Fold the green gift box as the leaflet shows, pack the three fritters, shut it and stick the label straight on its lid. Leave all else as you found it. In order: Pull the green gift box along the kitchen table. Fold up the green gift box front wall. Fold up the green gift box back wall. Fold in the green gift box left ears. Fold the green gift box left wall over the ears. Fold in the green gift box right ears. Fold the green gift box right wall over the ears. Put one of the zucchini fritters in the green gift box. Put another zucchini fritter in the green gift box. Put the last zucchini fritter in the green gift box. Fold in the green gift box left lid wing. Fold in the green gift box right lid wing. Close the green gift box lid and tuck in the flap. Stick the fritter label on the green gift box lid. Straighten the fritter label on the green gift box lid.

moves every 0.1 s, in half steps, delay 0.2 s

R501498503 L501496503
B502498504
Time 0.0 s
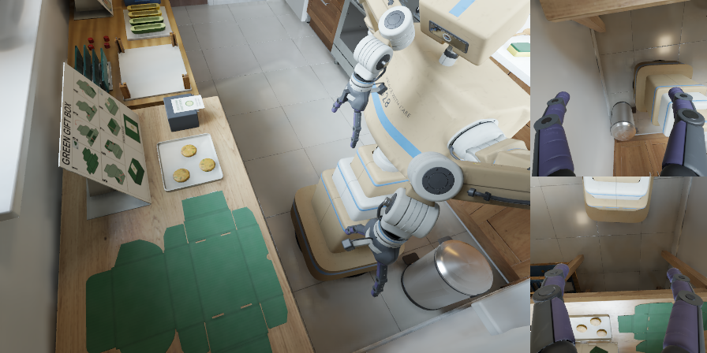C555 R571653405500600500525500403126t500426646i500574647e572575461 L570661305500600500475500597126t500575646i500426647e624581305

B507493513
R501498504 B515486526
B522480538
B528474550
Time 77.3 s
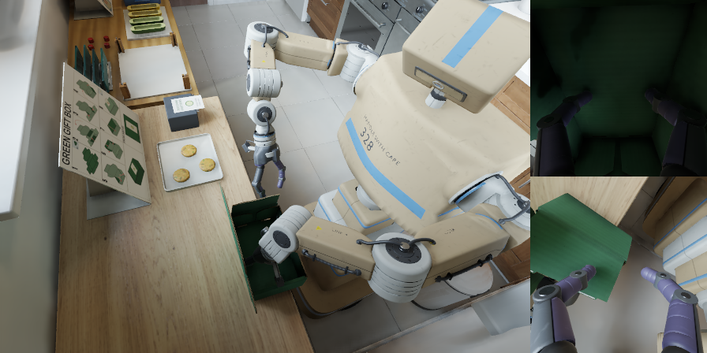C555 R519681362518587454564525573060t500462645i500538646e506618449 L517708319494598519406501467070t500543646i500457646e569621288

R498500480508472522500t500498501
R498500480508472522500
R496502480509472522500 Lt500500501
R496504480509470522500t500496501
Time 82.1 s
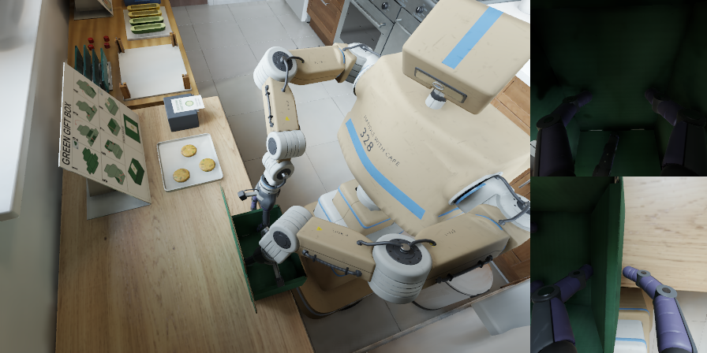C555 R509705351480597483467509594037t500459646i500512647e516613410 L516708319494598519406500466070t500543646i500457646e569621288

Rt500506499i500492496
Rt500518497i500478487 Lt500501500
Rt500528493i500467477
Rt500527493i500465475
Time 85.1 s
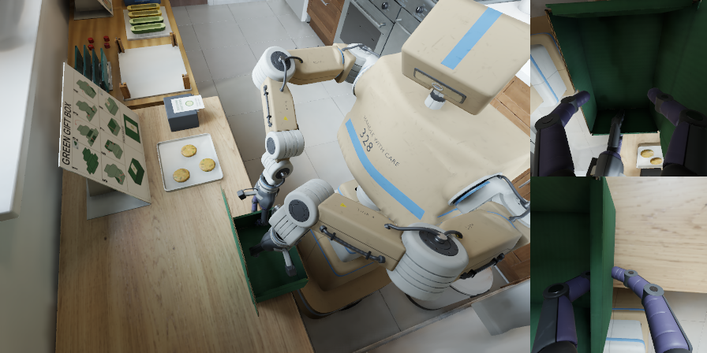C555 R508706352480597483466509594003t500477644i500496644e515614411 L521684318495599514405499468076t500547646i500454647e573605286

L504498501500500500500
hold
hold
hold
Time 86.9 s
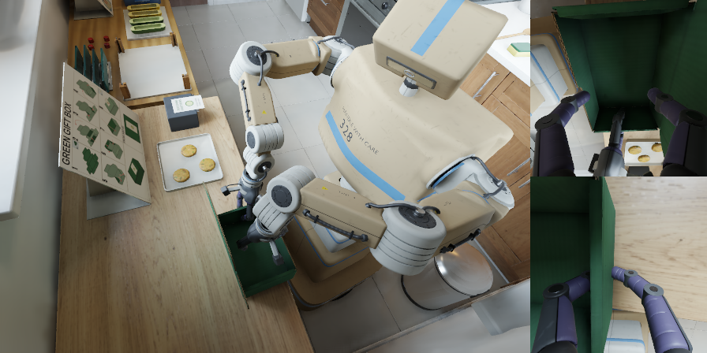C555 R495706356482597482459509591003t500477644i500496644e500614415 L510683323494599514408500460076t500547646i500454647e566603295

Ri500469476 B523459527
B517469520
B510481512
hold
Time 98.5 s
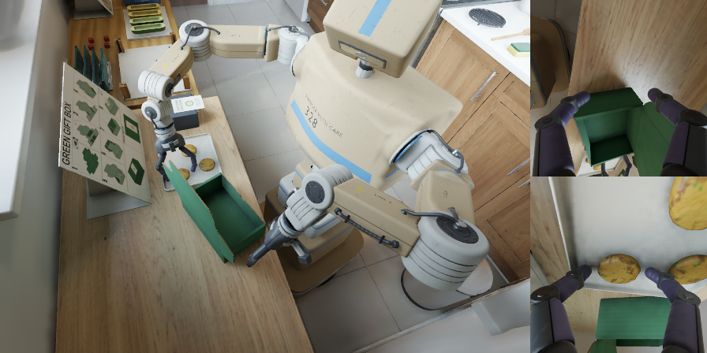C555 R443707391520592466587500550071t500456646i500543647e457627460 L514680313469595492430472435076t500547646i500454647e577598288

Rt500509499i500482498
Rt500511499i500481498
R503496503t500512499i500485498
R503474503t500512499i500488498
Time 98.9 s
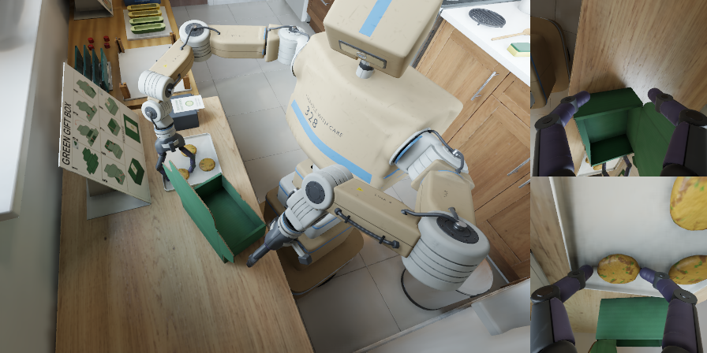C555 R443707391519592466587500550056t500460645i500532645e457627460 L514680313469595492430472435076t500547646i500454647e577599288

R502446501t500512499i500488498
R504418499t500510499
R508406501i500487498
R528418503502504501500e505456510
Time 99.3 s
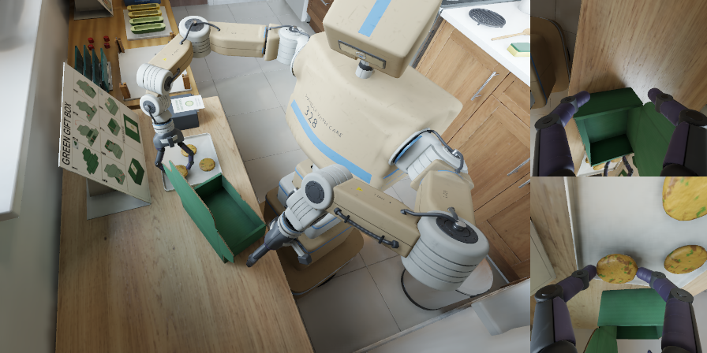C555 R442700391519592466587500549051t500464646i500531646e457624461 L514680313469595492430472435076t500547646i500454647e577598288

R552442501503508499500e505468516
R569466477503506499500e499488497
R579486446500504500500e501498465
R577498429e503502442
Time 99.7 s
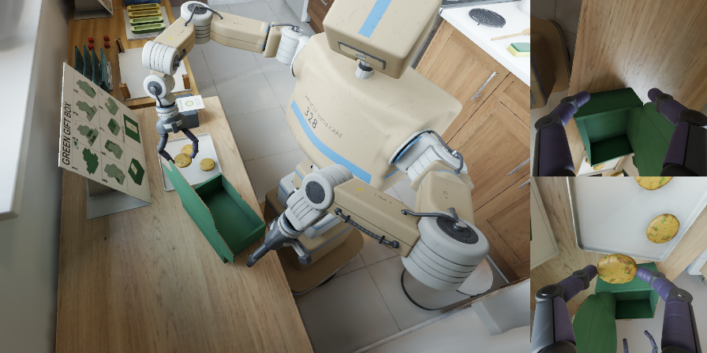C555 R450685390517592466589500546051t500464646i500531646e458615465 L514680313469595492430472435076t500547646i500454647e577599288

R572500423501502498500
R572498419
R568498417500502500500
R566500417
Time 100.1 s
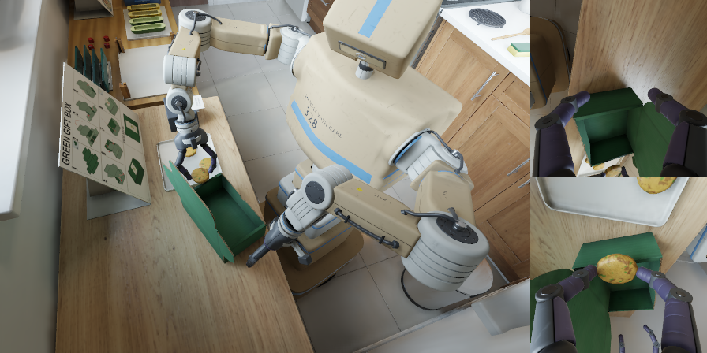C555 R466685374517593466590500544051t500464646i500531646e458615454 L514680313469595492430472435076t500547646i500454647e577599288

R566500417
R564500416498502499500
R564500416
R564500416499502502500
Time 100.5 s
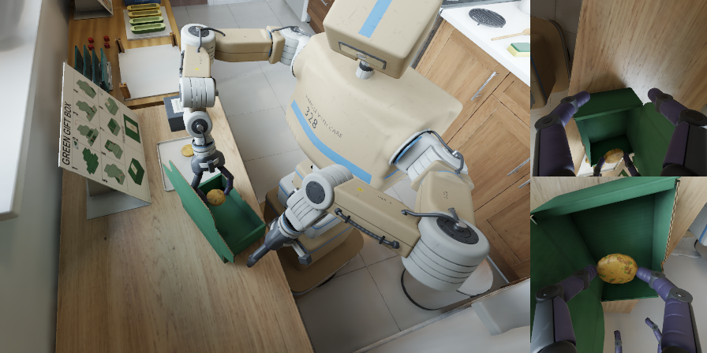C555 R480685355517593466590499543051t500464646i500531646e463615435 L514680313469595492430472435076t500547646i500454647e577599288

R560498423
R537498453497502501500
R513498485
hold
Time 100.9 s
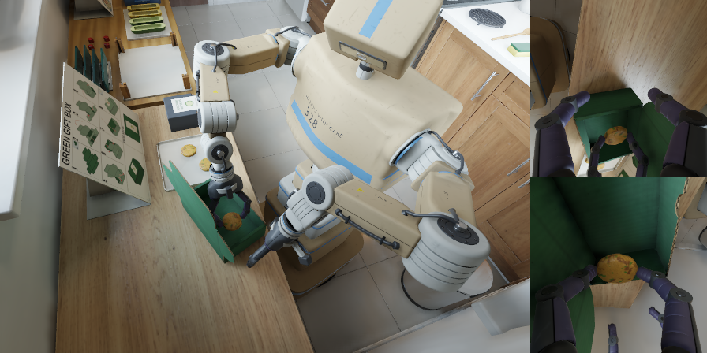C555 R493686338516593467591499542051t500464646i500531646e474615416 L514680313469595492430472435076t500547646i500454647e577599288

hold
hold
hold
R501496504
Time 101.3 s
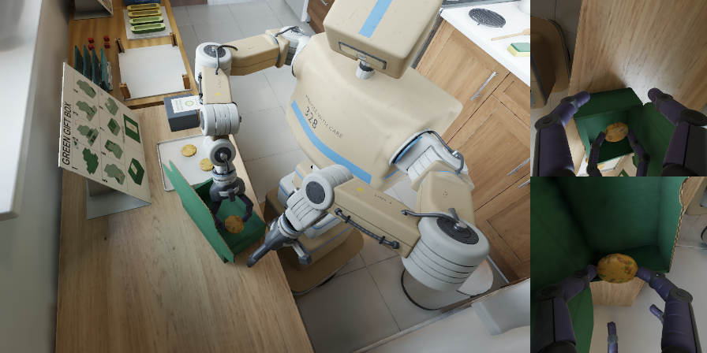C555 R493686337516593466591500542051t500464646i500531646e476616414 L514680313469595492430472435076t500547646i500454647e577599288

R500496506
hold
hold
hold
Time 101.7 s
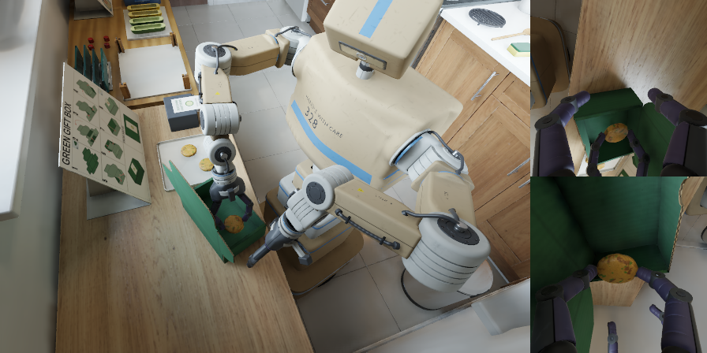C555 R493685337516593465591500542051t500464646i500531646e475616415 L514680313469595492430472435076t500547646i500454647e577599288

R501534504
R501570504
R501576503t500508499i500486497
R501566503
R501556504
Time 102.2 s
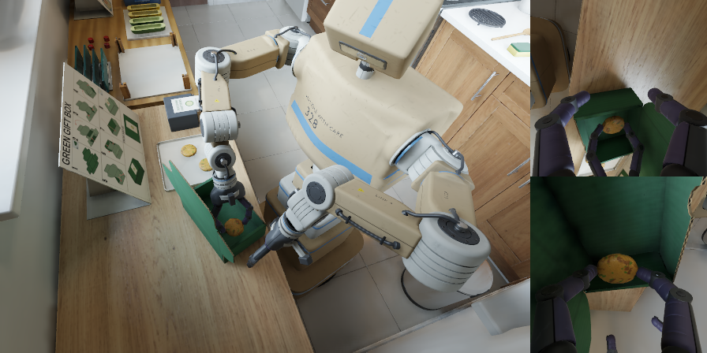C555 R493694337516593466591500542051t500464646i500531646e475621415 L514680313469595492430472435076t500547646i500454647e577599288

R501544504
R503524503
R501504503
L501498503
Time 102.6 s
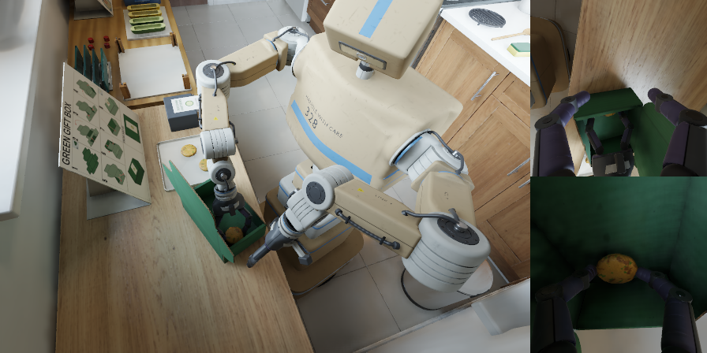C555 R493707337516593466591500542050t500464646i500530646e475629414 L514680313469595492430472435076t500547646i500454647e577599288

hold
Rt500506499i500491498
Rt500502500i500497500
Rt500499500i500501500
Rt500497500i500503500
Rt500495500i500505500
Rt500491500i500513500
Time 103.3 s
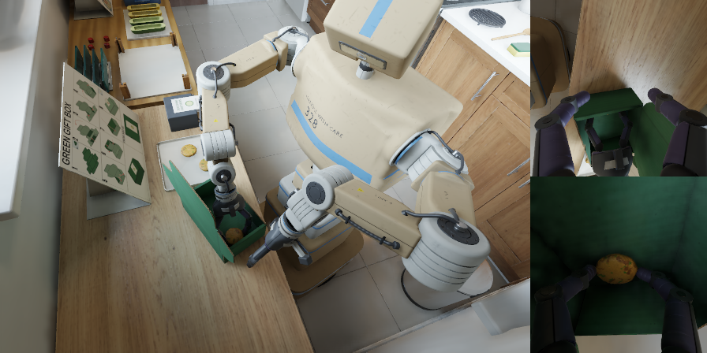C555 R493707337516592465591500542053t500462646i500531646e475630414 L514680313469595492430472435076t500547646i500454647e577599288

Rt500490500i500514500
Rt500492500i500514501
R500494506t500498500i500511501
R494466513t500505500i500509500
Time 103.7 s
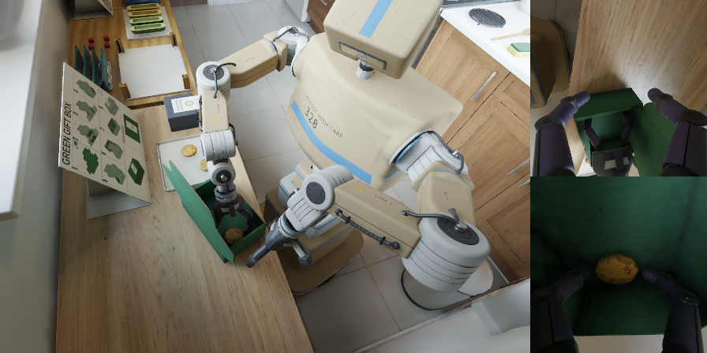C555 R493708337516593465591500542072t500452646i500541646e475630414 L514680313469595492430472435076t500547646i500454647e577599288

R487432521i500502500
R484412528i500496500e481442525
R480412535502498501500i500494500
R465434554502492501500i500495500
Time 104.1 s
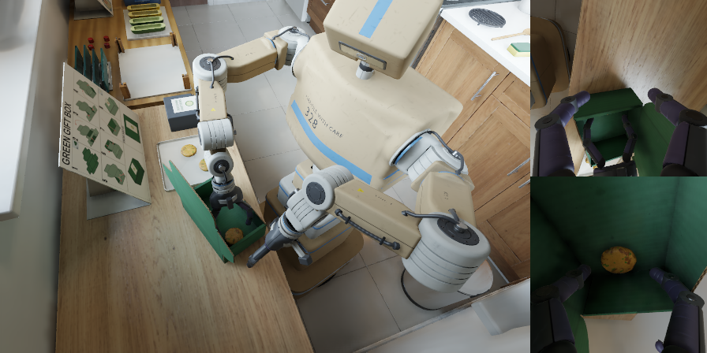C555 R491698340515592465591500542077t500456646i500549647e473625417 L514680313469595492430472435076t500547646i500454647e577599288

R451458570502486501500
R443480582504482501500
R439492587504478501500
R436496590503476503500
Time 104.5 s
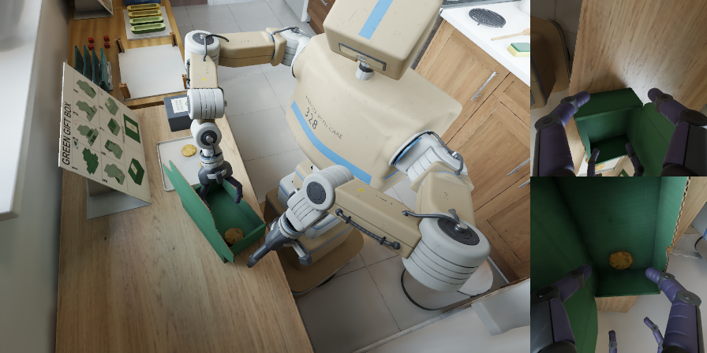C555 R482686352517593467588501548071t500456646i500544647e467616427 L514680313469595493430472435076t500547646i500454647e577599288

R439498587503476503500
R450498580503476503500
R462498574505474504500
R476498564505470504500e497482527
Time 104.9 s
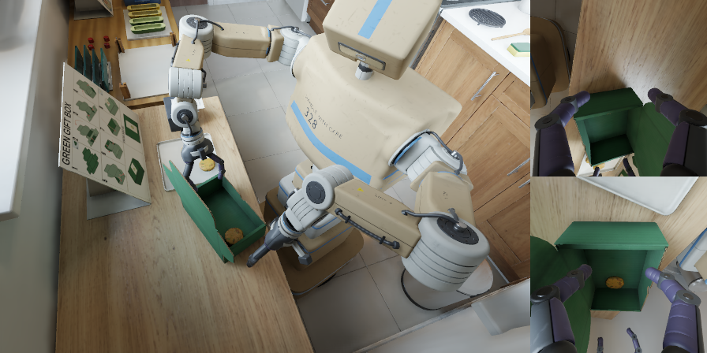C555 R469686372520594472578502562071t500456646i500544647e461614443 L514680313469595492430472435076t500547646i500454647e577599288

R485502556505466504500e500476519
R491502552504464506500e505470510
R499502548504464506500e504480506
R501500547506464506500
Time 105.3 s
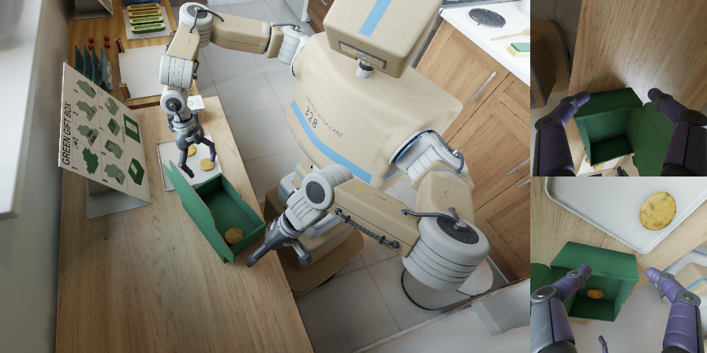C555 R464687385523595480561502579071t500456646i500544647e459610452 L514680313469595492430472435076t500547646i500454647e577598288

R502502545506464506500
R500502544504462506500
R499504546504464506500e504484506
R502524537503472503500e503488503
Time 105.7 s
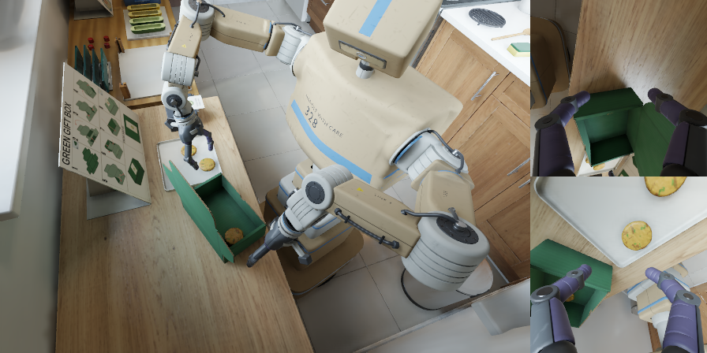C555 R463687396522597490536502593071t500456646i500544647e460607454 L514680313469595492430472435076t500547646i500454647e577599288

R502540524503482503500
R501526511501492503500
hold
R504498501
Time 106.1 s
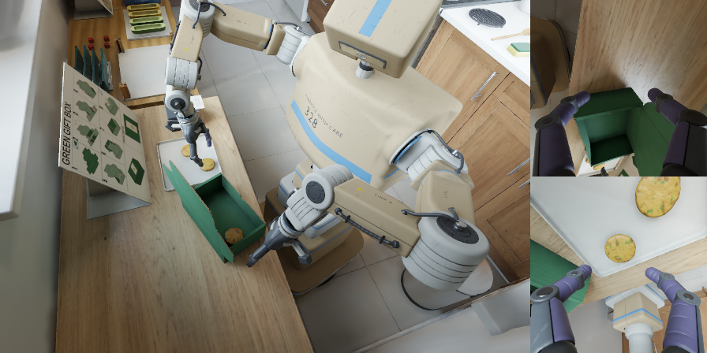C555 R463694403521598496518500598071t500456646i500544647e460605456 L514680313469595492430472435076t500547646i500454647e577599288

R504498501
R502504501
R499528502
R499554504
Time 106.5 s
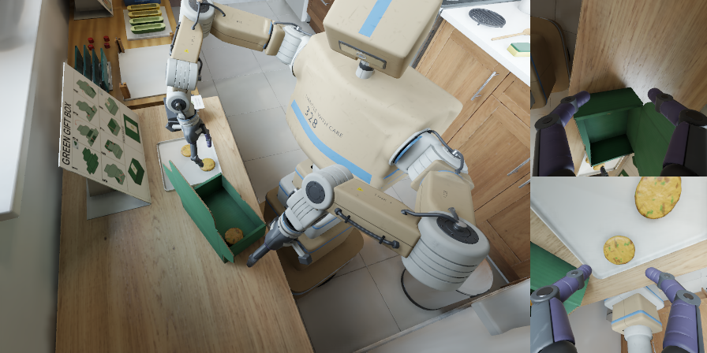C555 R463694403521598496518500598071t500456646i500544647e460606456 L514680313469595492430472435076t500547646i500454647e577599288

R499558504
R501550503
R503528503
hold
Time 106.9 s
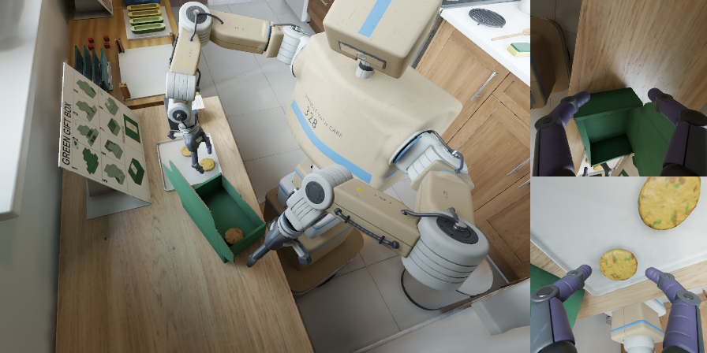C555 R463705403521598496518500598071t500456646i500544647e459612455 L514680313469595492430472435076t500547646i500454647e577599288

hold
R502500501
Rt500505500i500494501
Rt500512500i500488500
hold
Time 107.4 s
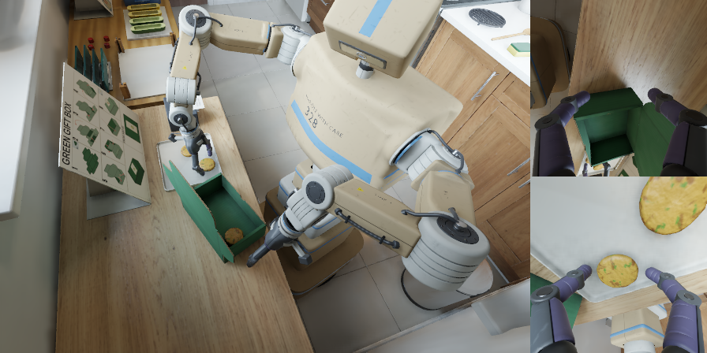C555 R463707403521598496518500598071t500456646i500544646e458614454 L514680313469595492430472435076t500547646i500454647e577599288

Rt500510500i500488500
Rt500505500i500500501
Rt500503499i500496499
Rt500505498i500490498
Rt500508498i500485498
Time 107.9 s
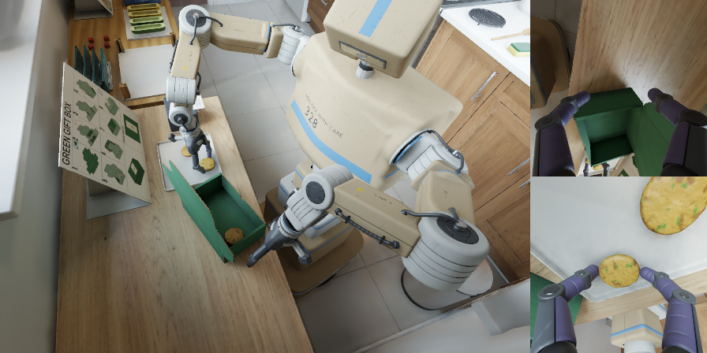C555 R463707403521598496518500598053t500467646i500536646e458614454 L514680313469595492430472435076t500547646i500454647e577599288

R504496501i500486498
R504476501t500509498
R502452501i500487498
R502428501
R503414499
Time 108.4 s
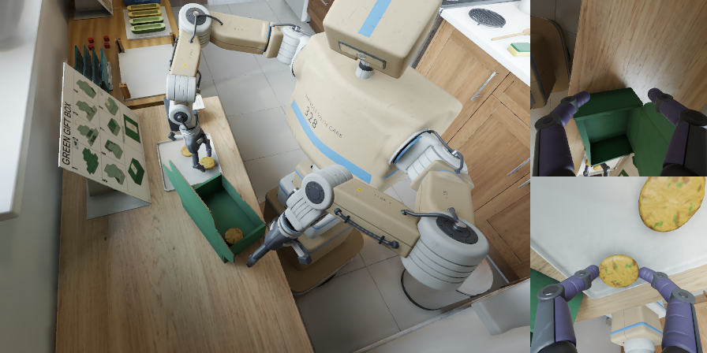C555 R463704403521598496518500598050t500467646i500534646e459613455 L514680313469595492430472435076t500547646i500454647e577599288

R503420491501506498500
R503436478503512499500
R505462461502522501500
R506482449500530500500
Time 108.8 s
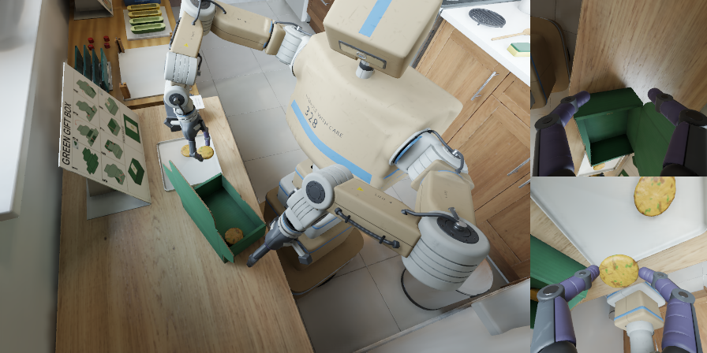C555 R463688402521598495521500598050t500467645i500534646e461604457 L514680313469595492430472435076t500547646i500454647e577599288

R506492445500532500500
R505496442500534500500
R505496441500534500500
R509496442500532500500
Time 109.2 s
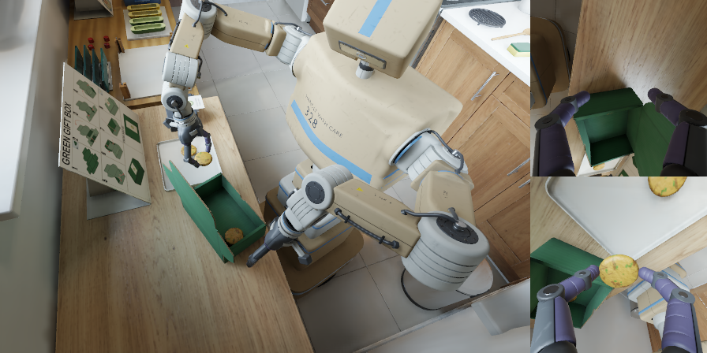C555 R463684390519598491542500591050t500467645i500534646e462603450 L514680313469595492430472435076t500547646i500454647e577599288

R518498434497534501500
R528500429497534501500
R538502424500534500500
R542504425500530500500e528508436
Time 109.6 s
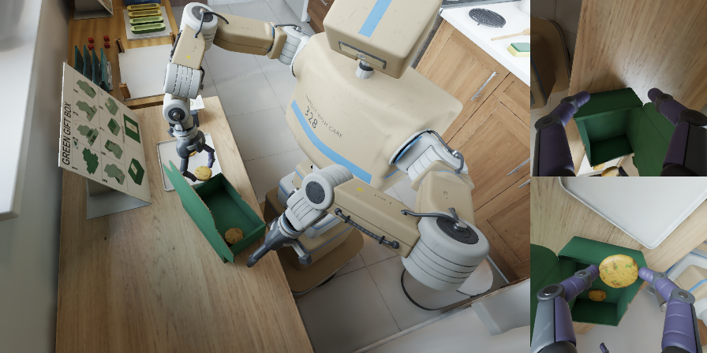C555 R466685376517598486564500577050t500467645i500534646e464605440 L514680313469595492430472435076t500547646i500454647e577599288

R528502455499518502500
R511498487
hold
R501498504498500499500
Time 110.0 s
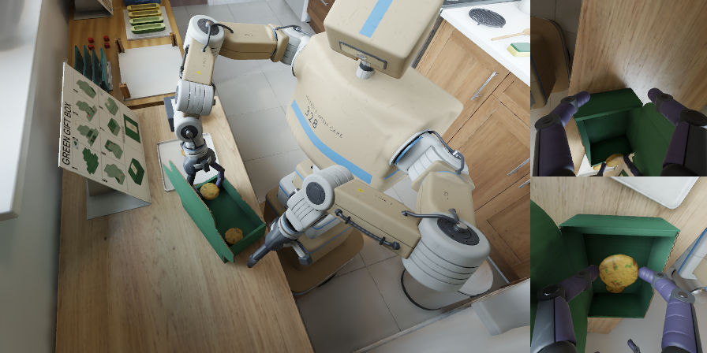C555 R472685362514598484577500564050t500467645i500534646e469606428 L514680313469595492430472435076t500547646i500454647e577598288

R501504504
R499534504
R499564504
R501572503
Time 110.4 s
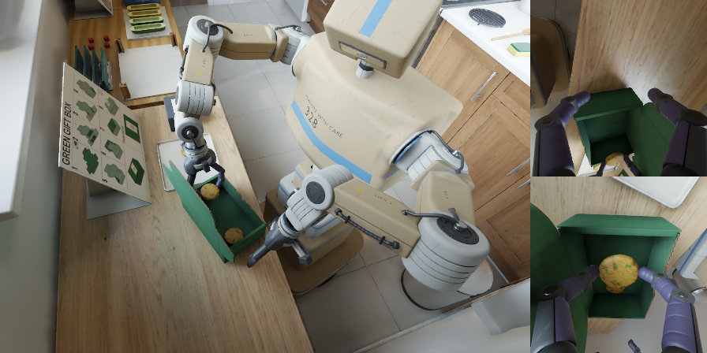C555 R472687363514598483577500564050t500467645i500534646e469607428 L514680313469595492430472435076t500547646i500454647e577599288

R501568503
R501558503
R501546503
R501524503
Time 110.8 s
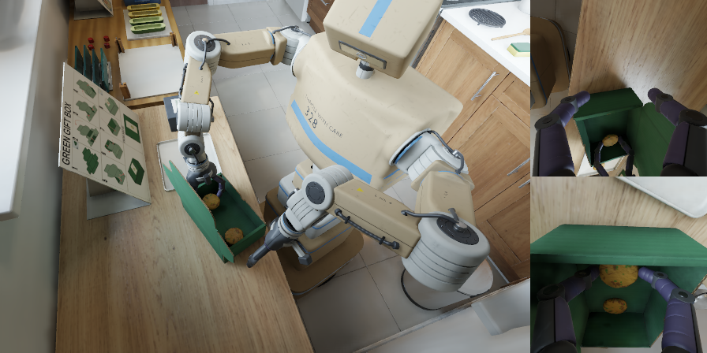C555 R472703363514598484577499564050t500467645i500534646e467616426 L514680313469595492430472435076t500547646i500454647e577599288

hold
hold
Rt500507499i500490498
Rt500502500i500497500
Rt500499500i500501500
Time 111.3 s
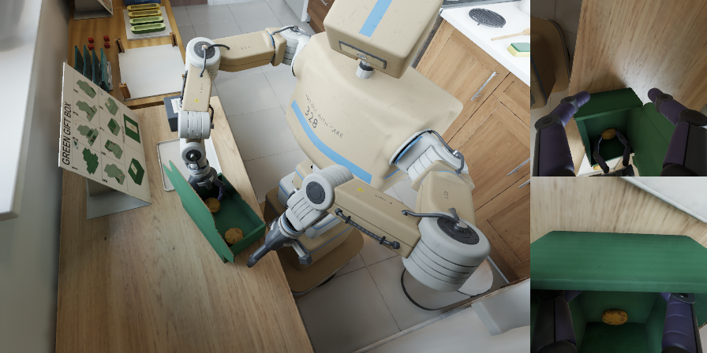C555 R472708363514598484577500564050t500468645i500534646e467620426 L514680313469595492430472435076t500547646i500454647e577598288

Rt500497500i500503500
Rt500495500i500505500
Rt500490500i500510500
Ri500510500
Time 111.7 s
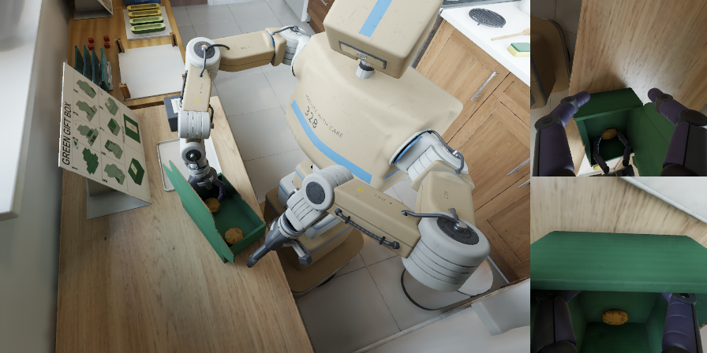C555 R472708363514598483577500564055t500465646i500536646e467620426 L514680313469595492430472435076t500547646i500454647e577599288

Rt500495500i500509500
Rt500499500i500507500
hold
R501494504i500502501
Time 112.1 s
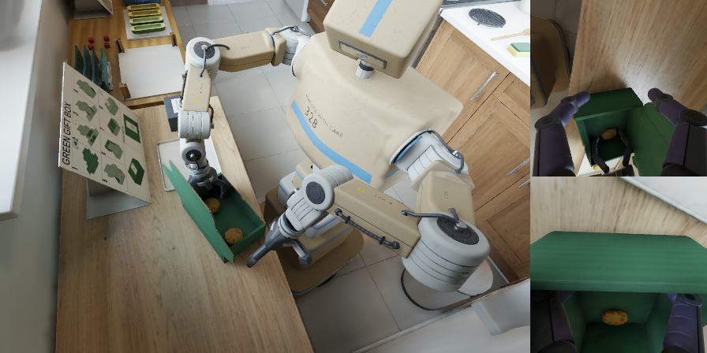C555 R472708363514598483577500564073t500456646i500545646e467620426 L514680313469595492430472435076t500547646i500454647e577599288

R497466508
R494434513i500496500
R492416516i500495500
R490414524
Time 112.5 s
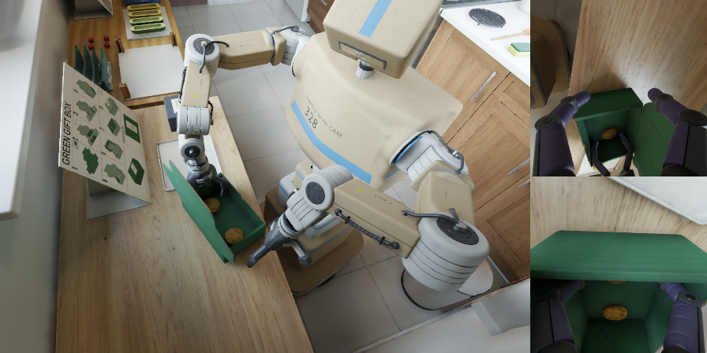C555 R471703364514598483577500564076t500456646i500548647e466618427 L514680313469595492430472435076t500547646i500454647e577599288

R481434544501506498500
R469458566499510497500
R462480580499512497500i500499500e476488578
R457494589499514497500
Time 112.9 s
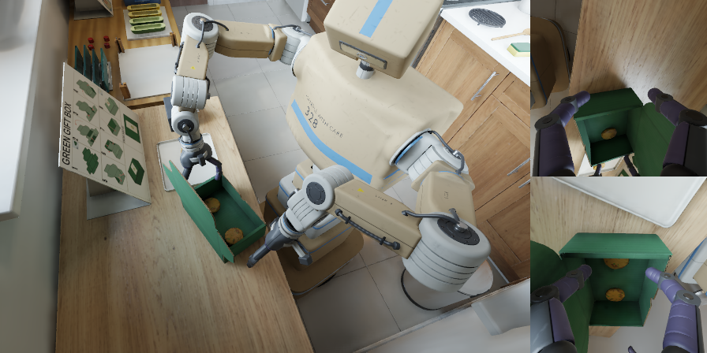C555 R467687371513598482579500561071t500456646i500544647e465609435 L514680313469595493430472435076t500547646i500454647e577599288

R457500591499514497500
R458504593498512499500
R459504592500512500500
R459504592501512498500
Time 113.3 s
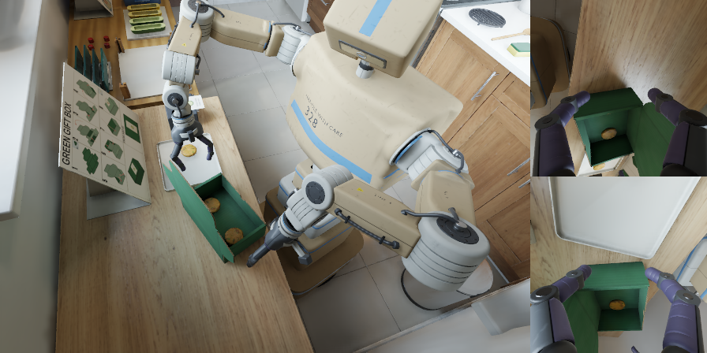C555 R458686390513597479585500553071t500456646i500543647e460608455 L514680313469595492430472435076t500547646i500454647e577598288

R457502589499512497500
R461506586498510499500
R471524566500508500500
R482540542
